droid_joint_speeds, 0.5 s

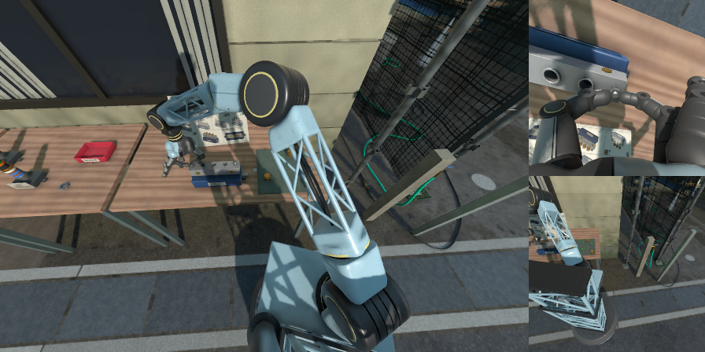R joints -40 50 35 78 -30 62 -41, 449 691 956, -1 0 -100, -51 86 0, 11, tips 0 -21 158, 30 117 163, 0 14 160, -30 116 165. Torso joints 485. Base. Camera 10 220 1626, 56 13 -82, 23 -97 0

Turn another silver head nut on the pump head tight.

[-0.22, -0.10, -0.40, 0.01, 0.34, -0.09, 1.52, 1.00, 0.000, 0.004, 0.000, 0.000, -0.024, 0.016, 0.000, 0.000, 0.000, 0.000, -0.009, 0.007, 0.000, 0.000, 0.000, 0.000]
